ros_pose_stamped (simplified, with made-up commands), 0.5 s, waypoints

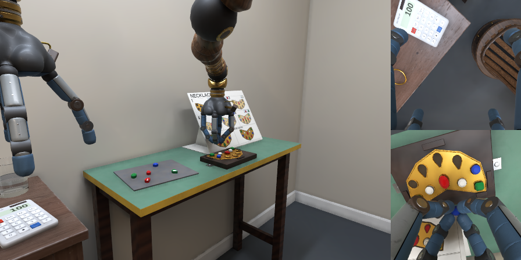R 731 -471 78, 0 0 -100, 81 59 0, 13, tips 0 -17 177, 16 0 177, 0 16 177, -16 0 177. L 469 220 223, 0 0 -100, 0 -100 0, 195, tips 0 110 179, 110 0 179, 0 -110 179, -110 0 179. Camera -4 240 323, 76 -62 -20, -63 -78 0
right_pose: {position: {x: 0.7312, y: -0.4708, z: 0.0775}, orientation: {x: 0.451, y: 0.893, z: -0.002, w: 0.001}}
right_gripper: {position: 0.0131}
right_thumb: {thumb_x: 0.0000, thumb_y: -0.0168, thumb_z: 0.1774}
right_index: {index_x: 0.0163, index_y: -0.0001, index_z: 0.1768}
right_middle: {middle_x: 0.0004, middle_y: 0.0159, middle_z: 0.1766}
right_ring: {ring_x: -0.0160, ring_y: -0.0001, ring_z: 0.1771}
left_pose: {position: {x: 0.4692, y: 0.2197, z: 0.2228}, orientation: {x: 1.000, y: 0.000, z: -0.001, w: 0.001}}
left_gripper: {position: 0.1954}
left_thumb: {thumb_x: 0.0000, thumb_y: 0.1097, thumb_z: 0.1788}
left_index: {index_x: 0.1098, index_y: 0.0000, index_z: 0.1788}
left_middle: {middle_x: 0.0000, middle_y: -0.1098, middle_z: 0.1788}
left_ring: {ring_x: -0.1098, ring_y: 0.0000, ring_z: 0.1788}

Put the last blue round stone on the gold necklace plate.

right_pose: {position: {x: 0.7126, y: -0.5571, z: 0.0795}, orientation: {x: 0.452, y: 0.892, z: -0.003, w: 0.003}}
right_gripper: {position: 0.0099}
right_thumb: {thumb_x: 0.0000, thumb_y: -0.0157, thumb_z: 0.1771}
right_index: {index_x: 0.0141, index_y: 0.0002, index_z: 0.1756}
right_middle: {middle_x: -0.0006, middle_y: 0.0139, middle_z: 0.1756}
right_ring: {ring_x: -0.0136, ring_y: 0.0000, ring_z: 0.1760}
left_pose: {position: {x: 0.4691, y: 0.2191, z: 0.2228}, orientation: {x: 1.000, y: 0.000, z: -0.001, w: 0.000}}
